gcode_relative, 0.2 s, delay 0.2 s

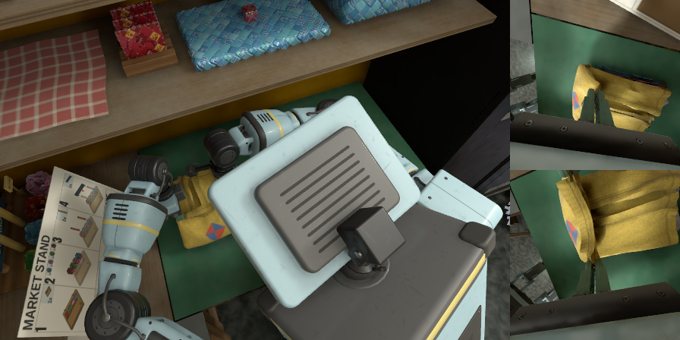R 501 17 154, -7 14 -99, 91 -39 -12, 5. L 556 148 154, -15 0 -99, 91 -39 -14, 4. Base. Camera 127 216 980, 40 -33 -86, -70 -72 -4

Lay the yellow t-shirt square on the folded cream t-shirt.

T1 G91 G1 X16.7 Y-7.6 Z-8.0 A-0.6 B-0.7 C0.0 S5.2
T2 G91 G1 X17.4 Y-7.2 Z-8.0 A-0.4 B-0.7 C0.0 S5.0
